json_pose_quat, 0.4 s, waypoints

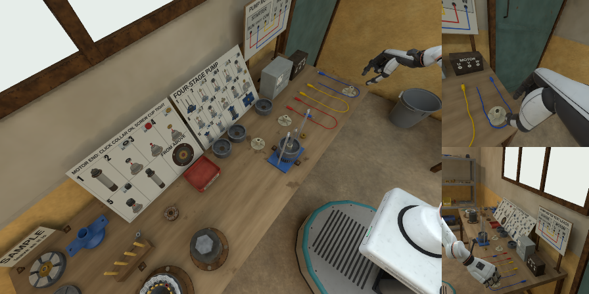R 502 -542 94, 36 22 -91, 62 -79 6, 25, tips 21 34 176, 21 99 178, 9 62 106, -14 57 94, -30 56 85. Base. Camera 468 521 802, 40 -36 -84, -75 -66 -8
{"arm": {"position": [0.502, -0.542, 0.094], "rotation": [0.045, -0.921, -0.324, -0.212], "gripper": 0.025, "thumb": [0.021, 0.034, 0.176], "index": [0.021, 0.099, 0.178], "middle": [0.009, 0.062, 0.106], "ring": [-0.014, 0.057, 0.094], "little": [-0.030, 0.056, 0.085]}, "base": [0.000, 0.000, 0.000]}

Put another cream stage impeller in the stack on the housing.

{"arm": {"position": [0.531, -0.511, 0.062], "rotation": [0.028, -0.943, -0.256, -0.213], "thumb": [0.022, 0.033, 0.176], "ring": [-0.014, 0.058, 0.094]}}
